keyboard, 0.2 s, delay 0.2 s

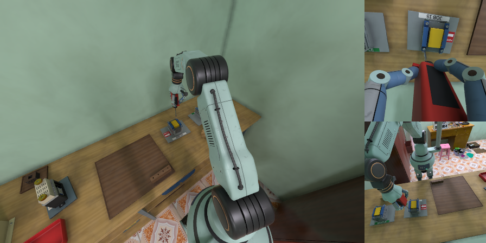R -42 519 659, -7 100 -2, -99 -7 -14, 35, tips 0 -19 144, 29 8 145, -22 16 145. Base. Camera 768, 0 73 68, 100 0 0

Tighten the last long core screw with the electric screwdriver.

> f14 x15
